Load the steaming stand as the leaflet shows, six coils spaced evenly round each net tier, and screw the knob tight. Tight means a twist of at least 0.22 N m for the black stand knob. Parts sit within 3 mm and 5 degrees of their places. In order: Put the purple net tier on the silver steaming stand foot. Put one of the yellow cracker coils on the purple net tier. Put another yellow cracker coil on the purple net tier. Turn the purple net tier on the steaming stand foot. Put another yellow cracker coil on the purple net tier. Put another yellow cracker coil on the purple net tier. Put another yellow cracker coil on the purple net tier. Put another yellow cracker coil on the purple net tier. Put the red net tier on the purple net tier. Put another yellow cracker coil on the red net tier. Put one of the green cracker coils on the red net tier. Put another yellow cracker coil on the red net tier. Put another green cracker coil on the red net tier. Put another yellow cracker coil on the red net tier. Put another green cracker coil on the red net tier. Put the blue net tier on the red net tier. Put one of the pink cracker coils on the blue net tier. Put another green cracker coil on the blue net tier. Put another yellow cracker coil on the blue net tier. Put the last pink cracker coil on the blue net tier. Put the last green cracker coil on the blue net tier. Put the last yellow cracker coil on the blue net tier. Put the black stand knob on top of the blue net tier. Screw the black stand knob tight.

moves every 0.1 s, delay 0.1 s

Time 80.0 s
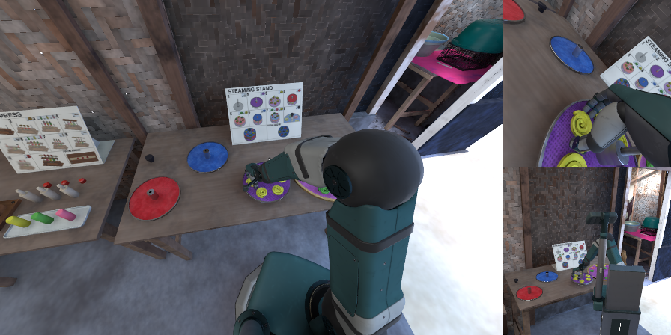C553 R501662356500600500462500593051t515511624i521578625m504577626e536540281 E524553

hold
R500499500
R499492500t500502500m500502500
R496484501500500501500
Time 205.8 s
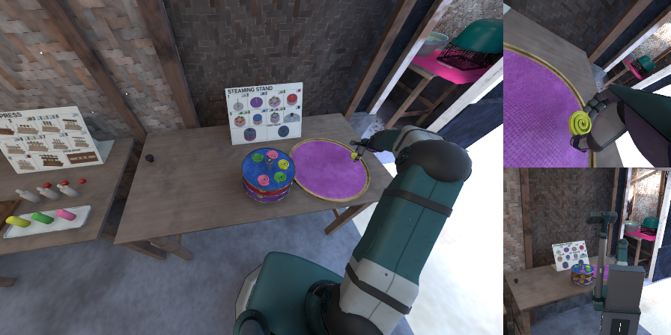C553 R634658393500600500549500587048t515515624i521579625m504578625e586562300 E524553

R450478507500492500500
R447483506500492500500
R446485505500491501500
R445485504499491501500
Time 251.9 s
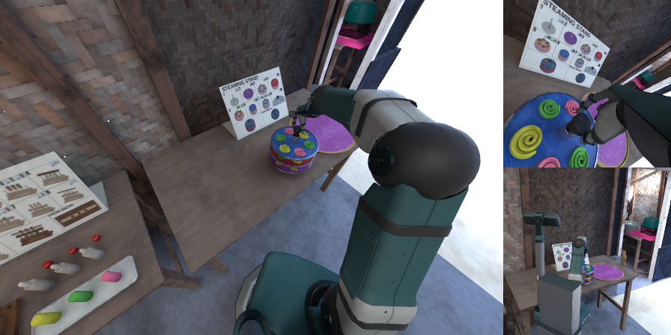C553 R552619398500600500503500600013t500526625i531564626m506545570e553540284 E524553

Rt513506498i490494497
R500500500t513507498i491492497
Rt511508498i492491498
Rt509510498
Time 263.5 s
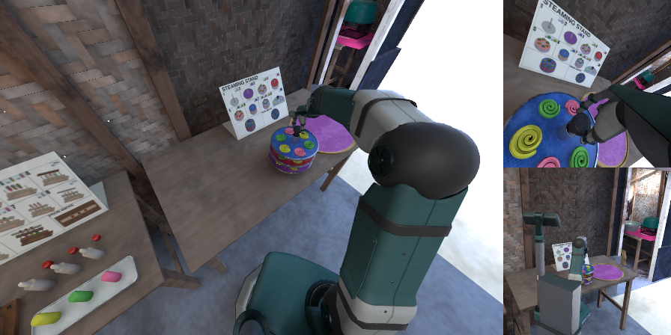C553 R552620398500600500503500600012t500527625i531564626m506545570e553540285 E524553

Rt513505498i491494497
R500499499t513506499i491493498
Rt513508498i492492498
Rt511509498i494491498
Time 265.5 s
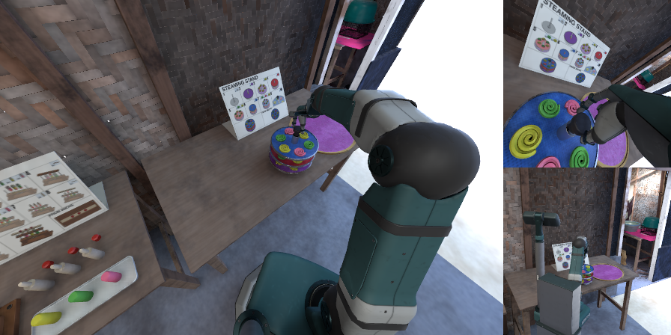C553 R552620398500600500503500600013t500526625i531565626m506545570e553540285 E524553

R500500499t513506498i491493497
Rt513507498i492492497
Rt512509498i493491497
Ri496491498
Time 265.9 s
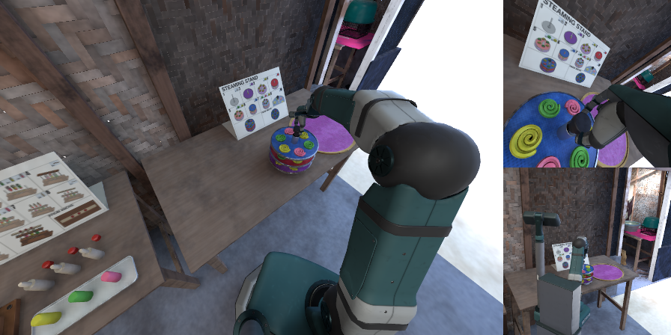C553 R552620398500600500503500600020t510521625i520569626m506545570e553540284 E524553

Rt505499500i497501500
R499499500t503496500i499504500
Rt501496500i500504500
Rt494498500i506502500
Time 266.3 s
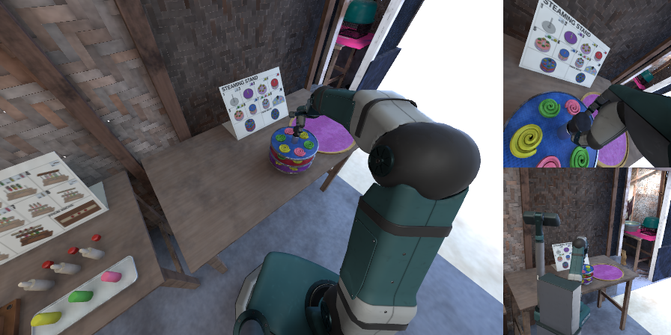C553 R552620398500600500502500600024t517519625i514571625m506545570e553540284 E524553

Rt485501500i514498500
R501500500t481506500i518494500
Rt485509500i514492500
R501500500t494509500i506492500
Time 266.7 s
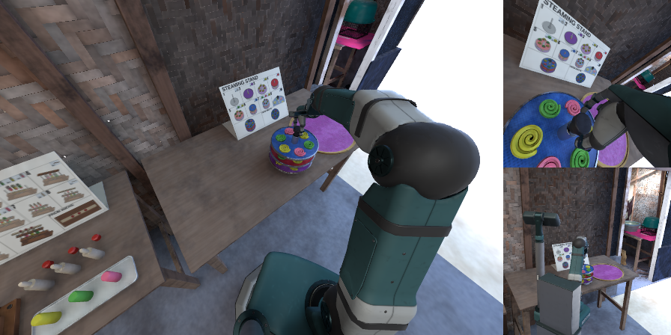C553 R552620398500600500502500600024t503518625i528571626m506545570e553540285 E524553

Rt503511500i498490499
Rt507511500i494489498
Rt508506500i494492498
Rt508505500i494493498
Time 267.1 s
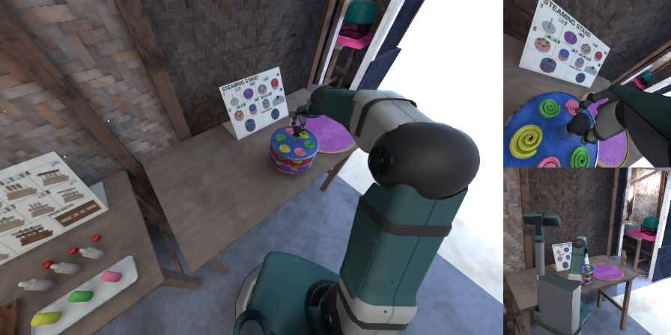C553 R553620398500600500503500600010t498528625i534563626m506545570e553540285 E524553

Rt509504500i493494498
Rt510504499i492494497
Rt512505498i491494497
Rt513506498i491494497
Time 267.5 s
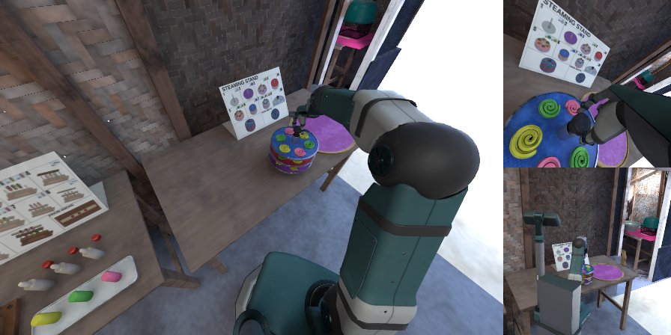C553 R552620398500600500503500600015t501525625i529565626m506545570e553540285 E524553

Rt513507499i491493498
R500499499t512509499i492492498
Rt510510498
Rt506500500i497500500
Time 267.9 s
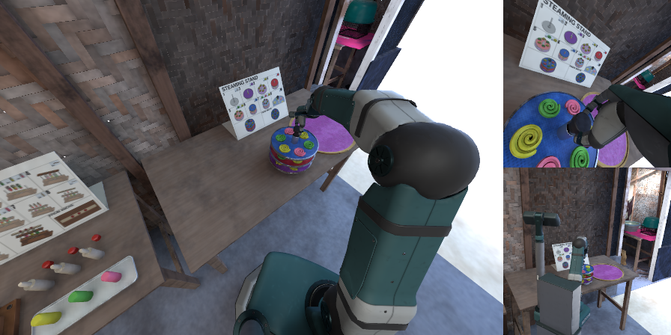C553 R552620398500600500502500600021t512521625i518569626m506545570e553540285 E524553

Rt504497500i499503500
Rt502496500i499504500
Rt497497500i503503500
Rt488499500i511500500
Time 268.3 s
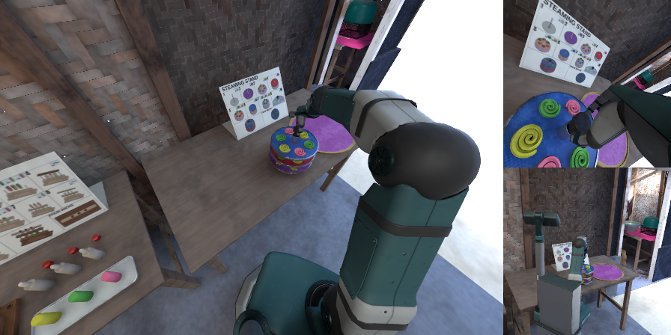C553 R552620398500600500502500600025t518518625i514572626m506545570e553540284 E524553

Rt482504500i518495500
R500500500t482508499i517492499
R501500500t490509499i509492499
Rt499510500i500491499
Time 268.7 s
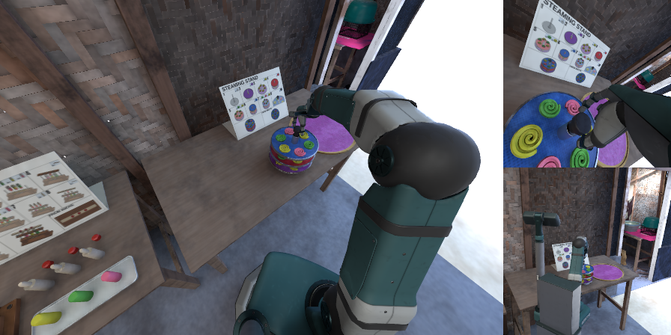C553 R552620398500600500503500600022t500520625i532569626m506545570e553540284 E524553

Rt506511500i495490499
R500500500t507510500i494490499
Rt508505500i494492498
Rt509504500i494493498
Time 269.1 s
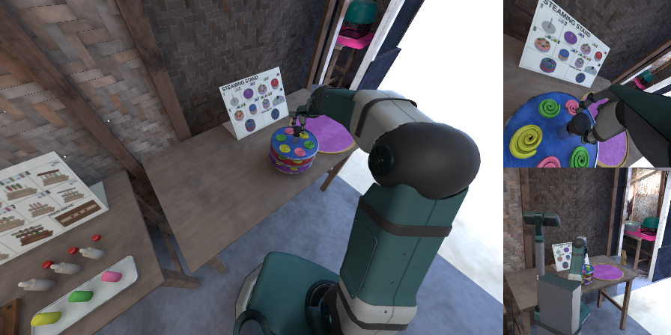C553 R553620398500600500503500600010t498529625i533563626m506545570e553540285 E524553

Rt510504499i492494497
Rt511504499i491495497
Rt513505499i491494498
R500500499t513506499i491493498
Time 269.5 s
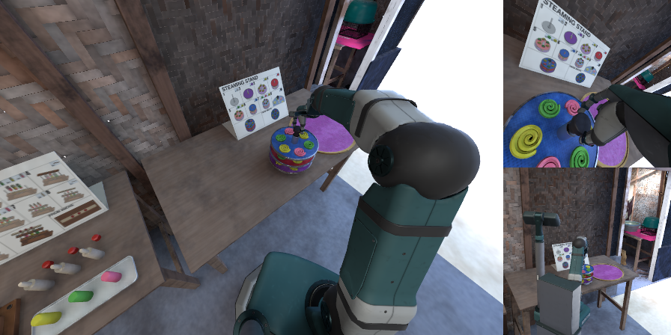C553 R552620398500600500503500600015t503525625i528566625m506545570e553540285 E524553

Rt513508498i492492498
Rt511509498i493491498
Rt509510498
Rt505498500i498502500
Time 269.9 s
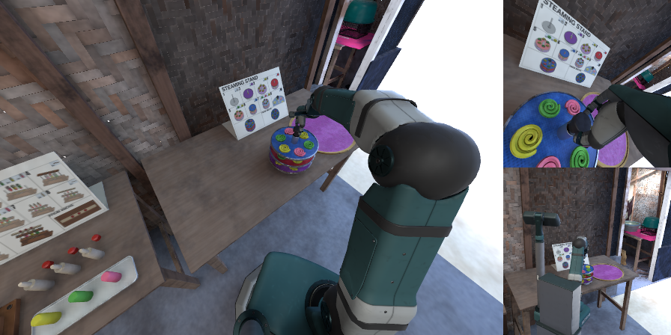C553 R552620398500600500502500600021t513521625i516569626m506545570e553540284 E524553

Rt503495500i499504500
Rt500495500i501504500
Rt492498500i508502500
Rt484503500i516497500
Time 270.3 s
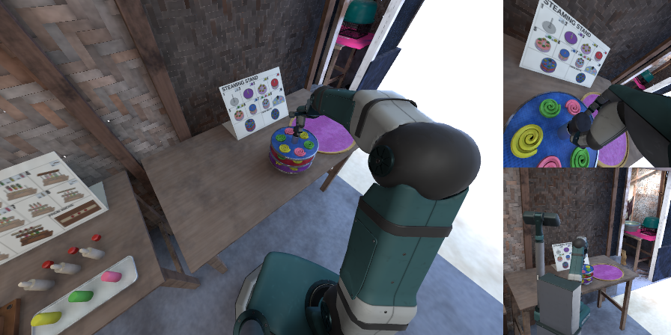C553 R552620397500600500502500600026t517517625i514573626m506545570e553540284 E524553

Rt481507500i518493500
R501500500t486509500i512492500
Rt496509500i504491499
Rt504511499i497490498
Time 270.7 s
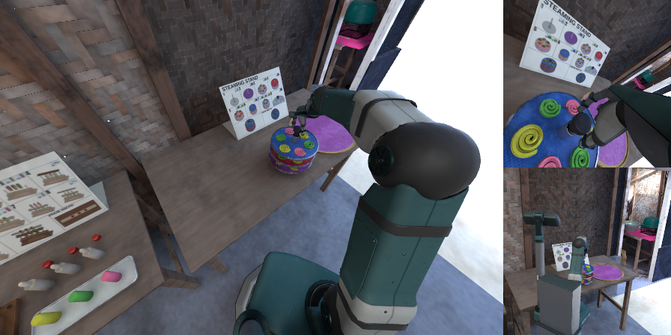C553 R552620397500600500503500600019t497522625i534568626m506545570e553540284 E524553

Rt508511500i494489498
Rt508506500i494492498
Rt508504500i494493498
Rt509504500i493493498
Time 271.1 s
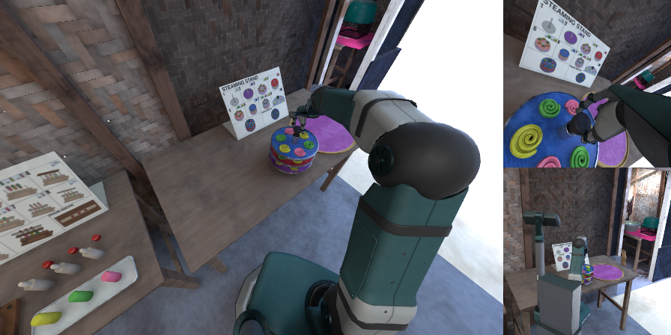C553 R553620398500600500503500600010t499529625i533563626m506545570e553540284 E524553

Rt510504499i491494497
Rt512504499i491494498
Rt513505498i490493497
Rt513507498i491492497
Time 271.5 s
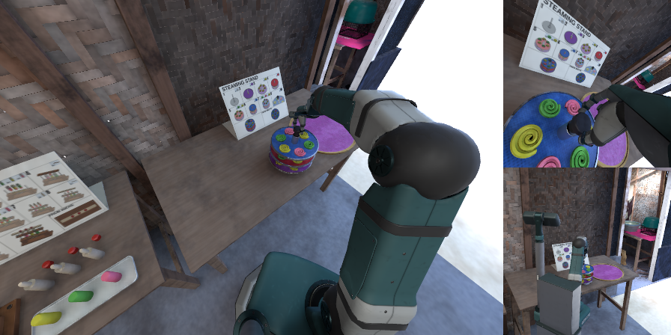C553 R552620398500600500503500600017t504524625i526567626m506545570e553540284 E524553

R500499500t512508498i493491497
Ri496491498
Rt505499500i497501500
Rt503497500i498504500
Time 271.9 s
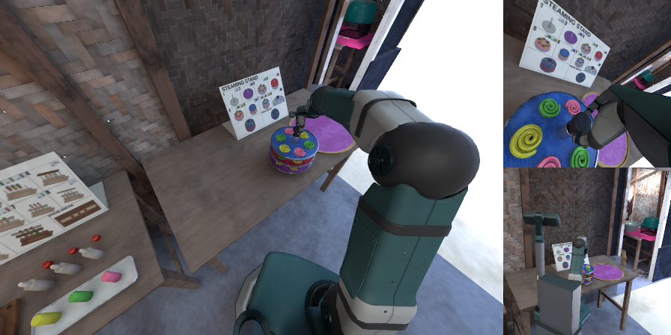C553 R552620398500600500502500600021t515520625i516569625m506545570e553540285 E524553

R499499500t502496500i499504500
Rt496497500i505503500
Rt487501500i513499500
Rt481506500i518494500
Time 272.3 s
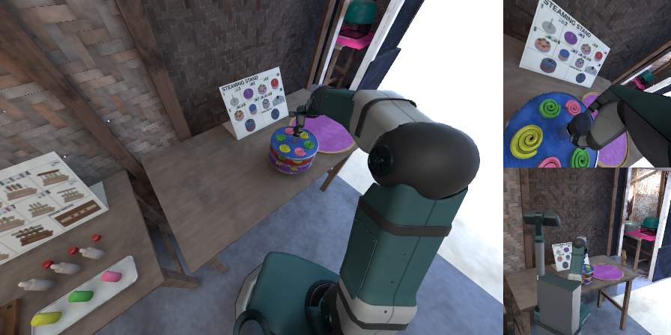C553 R552620398500600500502500600027t517517625i515573625m506545570e553540285 E524553

Rt482508500i515492500
R501500500t492509500i507492500
Rt501510500i499491499
Rt507511500i494489498
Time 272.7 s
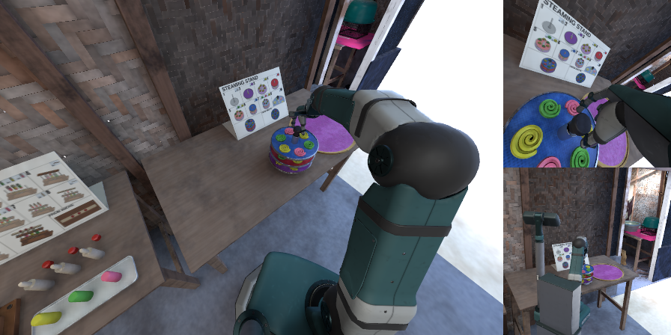C553 R552620398500600500502500600017t496523625i535566626m506545570e553540285 E524553

Rt508507500
Rt508505500i495493498
Rt509505500i494494498
Rt510504499i492494497
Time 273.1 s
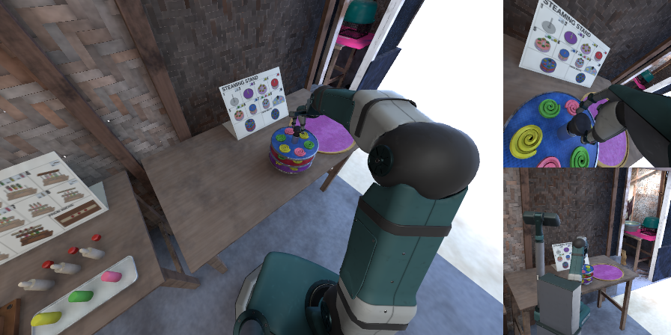C553 R552620398500600500503500600011t499528625i533563626m506545570e553540285 E524553

Rt512504499i491495498
Rt513505499i491494498
R500500499t513507499i491493498
Rt512508498i492492498
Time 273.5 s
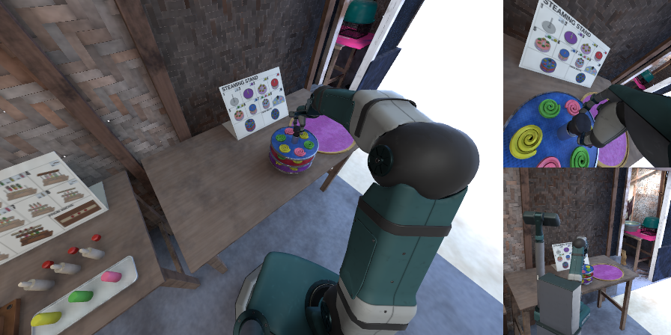C553 R552620398500600500502500600018t506522625i525567626m506545570e553540285 E524553

Rt511510498i494491498
Rt507500500i496500500
Rt504498500i498503500
Rt503496500i499504500
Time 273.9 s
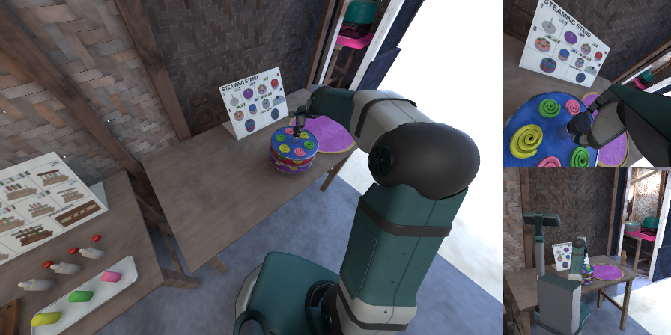C553 R552620398500600500502500600022t515520625i515570626m506545570e553540285 E524553

Rt498497499i502503499
Rt490499499i510501499
Rt483504500i517496500
R501500500t482507500i518493500
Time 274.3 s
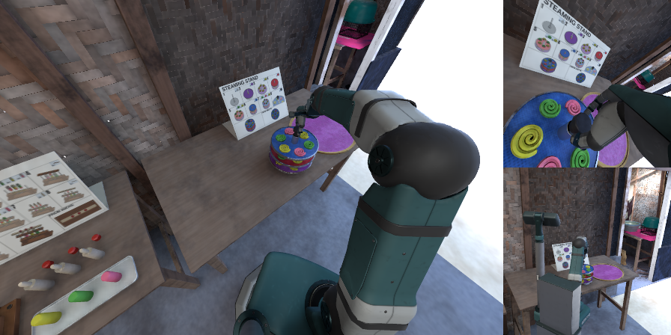C553 R552620398500600500502500600027t514517624i518573625m506545570e553540285 E524553

Rt488509500i510492500
Rt498510500i502491499
Rt505511500i496490499
Rt507510500i494490498
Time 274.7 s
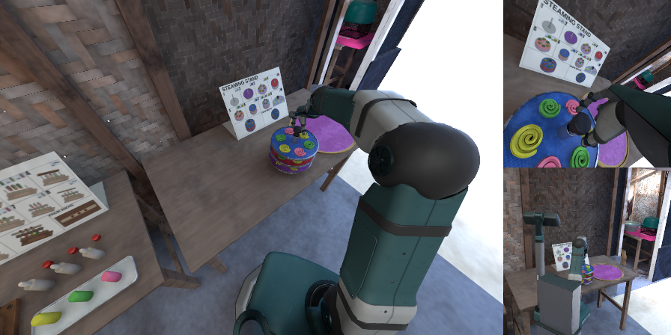C553 R552620398500600500503500600014t497526625i534565625m506545570e553540285 E524553

Rt508505500i494492498
Rt508504500i493493498
Rt510504500i493494498
Rt511504499i492494497
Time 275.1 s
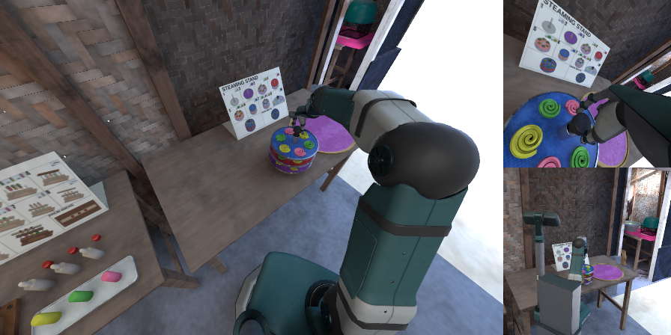C553 R552620398500600500503500600012t500527625i532564626m506545570e553540285 E524553

Rt512505499i491494498
Rt513506498i491493497
Rt513507498i491492497
Rt512509498i493491498
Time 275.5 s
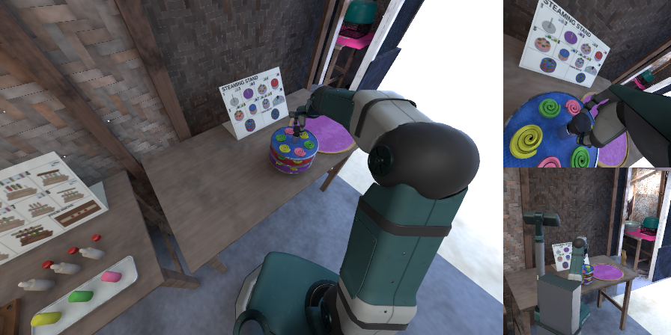C553 R552620398500600500502500600019t507522625i523568626m506545570e553540285 E524553

Ri496491498
Rt504499500i497501500
R499499500t503496500i499504500
Rt501496500i500504500
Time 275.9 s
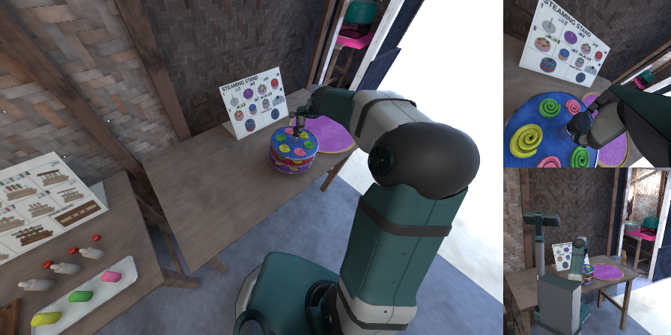C553 R552620398500600500502500600022t516520625i515570626m506545570e553540285 E524553

R500500500t494498500i507502500
Rt485502500i514498500
Rt481506500i518494500
Rt485509500i514492500
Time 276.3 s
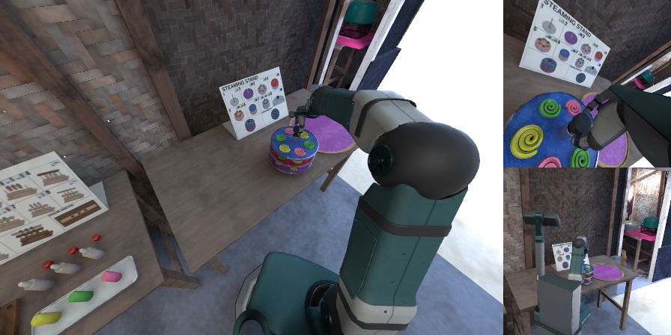C553 R552620398500600500502500600027t511517625i522573626m506545570e553540285 E524553

R501500500t494509499i506492499
Rt503511500i498490499
Rt507511499i494490498
Rt508506500i494492498
